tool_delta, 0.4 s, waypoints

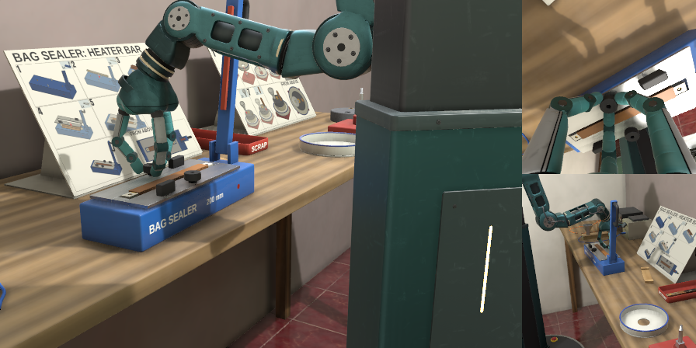R -185 243 963, 0 100 0, 100 0 1, 23, tips 0 -20 152, 16 9 152, -17 10 152. Base. Camera 326, 0 26 97, 100 0 0

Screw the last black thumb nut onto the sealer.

R500500499500500486504t500499500i502501501m499501500 B500500500
